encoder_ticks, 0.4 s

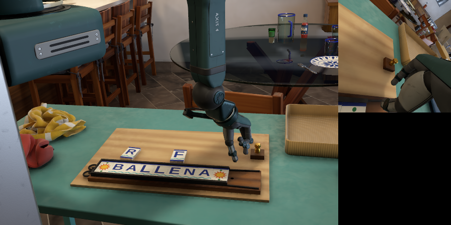R joints 13 82 98 -39 -11, 538 -104 73, 0 -12 -99, 100 -7 1, 20, tips 15 23 124, 15 72 126, 6 43 73. Torso joints 943. Base. Camera -256 -573 590, 68 62 -39, 65 -76 -7
2199,2983,3168,1609,1920,20,15,23,124,15,72,126,6,43,73,943,0,0,2048

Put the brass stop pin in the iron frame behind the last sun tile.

2208,3007,3090,1651,2275,20,15,22,125,15,71,126,6,43,74,943,0,0,2048
